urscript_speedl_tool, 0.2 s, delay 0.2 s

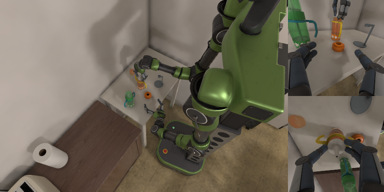R -52 1112 822, 1 100 0, 79 -1 -61, 41, tips 0 -29 145, 12 28 147, -12 29 147. L 38 1189 626, -42 12 90, 90 0 43, 98, tips 0 58 145, 12 -57 147, -12 -57 146. Camera 2048, -2 86 50, 100 2 0

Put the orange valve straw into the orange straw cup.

speedl(in_tool([-0.002, 0.002, -0.127, 0.00, 0.00, 0.00]), a=5) # right
rq_move(145) # right
set_thumb([0.000, -0.034, 0.000]) # right
set_index([0.000, 0.033, 0.000]) # right
set_middle([0.000, 0.031, 0.000]) # right
speedl(in_tool([0.000, 0.000, 0.000, 0.00, 0.00, 0.00]), a=5) # left
rq_move(55) # left
set_thumb([0.000, 0.000, 0.000]) # left
set_index([0.000, 0.000, 0.000]) # left
set_middle([0.000, 0.000, 0.000]) # left
